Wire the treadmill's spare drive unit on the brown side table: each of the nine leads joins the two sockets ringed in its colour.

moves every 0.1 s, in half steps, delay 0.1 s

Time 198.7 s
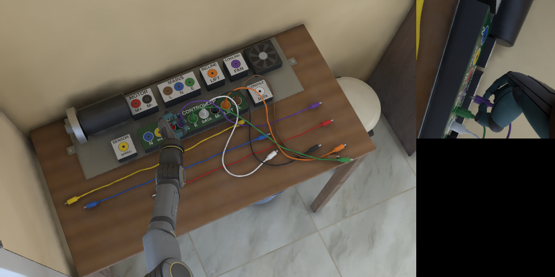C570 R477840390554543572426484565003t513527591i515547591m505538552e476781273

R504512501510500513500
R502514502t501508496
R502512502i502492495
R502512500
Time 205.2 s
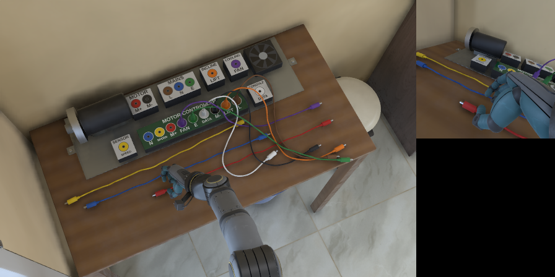C570 R465849342454586480460500592011t514523590i515556591m505537562e517754276

R478548487500502500500
R489544494
R495532497
R500518500
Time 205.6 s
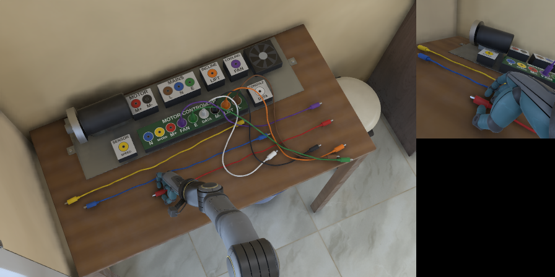C570 R462857340454586480461500592011t514523590i515556591m505537562e517758280

hold
hold
hold
Rt500500501
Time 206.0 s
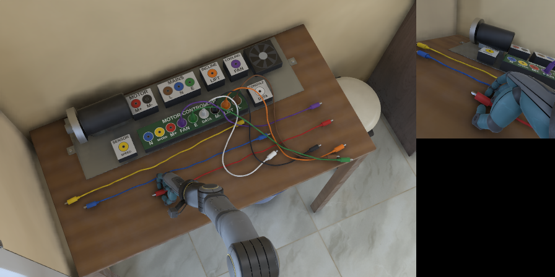C570 R462857340454586480461500592011t515523590i515556591m505537562e517758280

Rt500504501i500496501
hold
R498500500t500504500i500495500
Ri500495500
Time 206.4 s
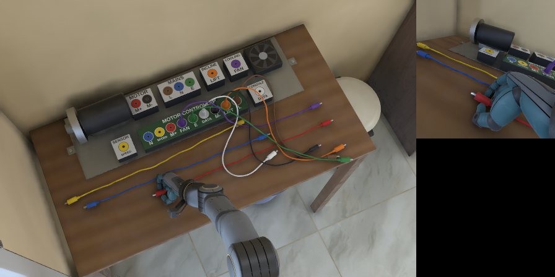C570 R462857340454586480461500592005t515526590i515552592m505537562e517758280

Rt499502500i500495500
Ri500499500
R500502500t500501498i501497498m500500499
Rt501506496i502493495m500500497
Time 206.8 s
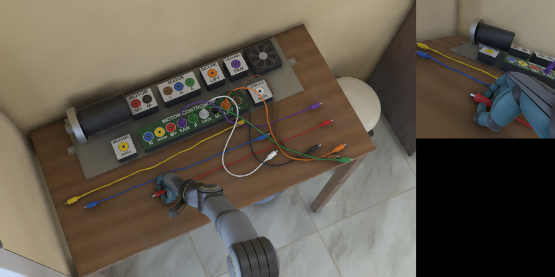C570 R462857340454586480461500592003t515527590i515549591m505537562e517758280

Rt501510495i502489494
Rt500508496i501492496m500500497
R500490502t500505499i500495499m500500497
R502474502t500504499i500496499
